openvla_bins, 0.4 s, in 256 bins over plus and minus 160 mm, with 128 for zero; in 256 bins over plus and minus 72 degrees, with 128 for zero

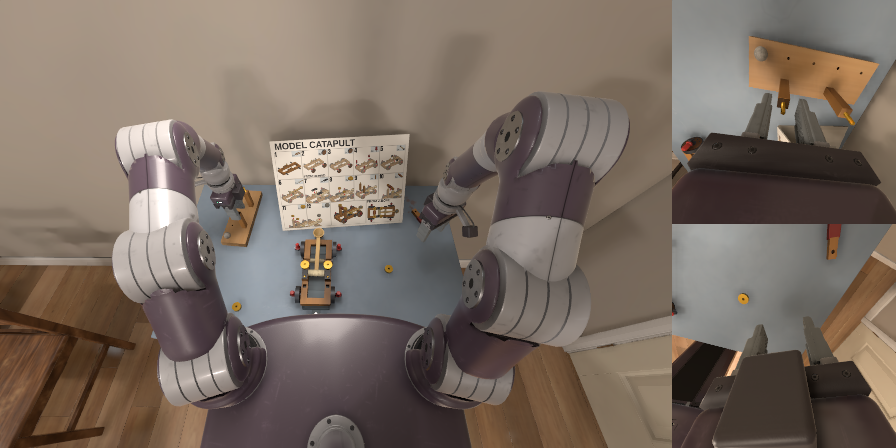R 260 19 740, -1 54 84, 85 -44 29, 53. L -310 -41 849, 2 54 84, 10 -84 54, 34. Base. Head 0 57. Camera 806, 0 -54 -84

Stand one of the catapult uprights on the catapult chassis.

128 128 128 128 128 128 143 128 129 128 127 128 128 93 128 128 128 128 128
